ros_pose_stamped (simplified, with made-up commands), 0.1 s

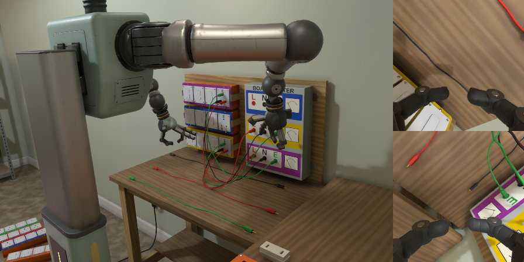R 542 -296 225, 23 7 -97, 57 80 19, 21, tips 0 -21 129, 23 102 129, 0 19 131, -23 99 133. L 553 284 115, 26 -16 -95, -58 76 -29, 21, tips 0 20 129, 23 -101 131, 0 -19 131, -23 -102 129. Base. Camera -456 -908 626, 67 69 -28, 70 -71 -6
right_pose: {position: {x: 0.5422, y: -0.2956, z: 0.2246}, orientation: {x: 0.311, y: 0.943, z: 0.071, w: 0.096}}
right_gripper: {position: 0.0214}
right_thumb: {thumb_x: 0.0000, thumb_y: -0.0206, thumb_z: 0.1287}
right_index: {index_x: 0.0230, index_y: 0.1023, index_z: 0.1290}
right_middle: {middle_x: 0.0000, middle_y: 0.0185, middle_z: 0.1307}
right_ring: {ring_x: -0.0230, ring_y: 0.0987, ring_z: 0.1326}
left_pose: {position: {x: 0.5534, y: 0.2842, z: 0.1148}, orientation: {x: -0.322, y: 0.934, z: -0.121, w: 0.100}}
left_gripper: {position: 0.0209}
left_thumb: {thumb_x: 0.0000, thumb_y: 0.0198, thumb_z: 0.1288}
left_index: {index_x: 0.0230, index_y: -0.1006, index_z: 0.1310}
left_middle: {middle_x: 0.0000, middle_y: -0.0187, middle_z: 0.1305}
left_ring: {ring_x: -0.0230, ring_y: -0.1024, ring_z: 0.1294}
base: {forward: 0.0000, left: 0.0000, turn_left: 0.000}

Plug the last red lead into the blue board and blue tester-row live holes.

right_pose: {position: {x: 0.5215, y: -0.3097, z: 0.2081}, orientation: {x: 0.383, y: 0.918, z: 0.065, w: 0.083}}
right_gripper: {position: 0.0217}
right_thumb: {thumb_x: 0.0000, thumb_y: -0.0207, thumb_z: 0.1288}
right_index: {index_x: 0.0230, index_y: 0.1023, index_z: 0.1289}
right_middle: {middle_x: 0.0000, middle_y: 0.0188, middle_z: 0.1309}
right_ring: {ring_x: -0.0230, ring_y: 0.1021, ring_z: 0.1292}
left_pose: {position: {x: 0.5311, y: 0.3157, z: 0.1104}, orientation: {x: -0.393, y: 0.909, z: -0.108, w: 0.087}}
left_gripper: {position: 0.0212}
left_thumb: {thumb_x: 0.0000, thumb_y: 0.0200, thumb_z: 0.1289}
left_index: {index_x: 0.0230, index_y: -0.1026, index_z: 0.1292}
left_middle: {middle_x: 0.0000, middle_y: -0.0188, middle_z: 0.1305}
left_ring: {ring_x: -0.0230, ring_y: -0.1022, ring_z: 0.1294}
base: {forward: 0.0001, left: 0.0000, turn_left: 0.000}
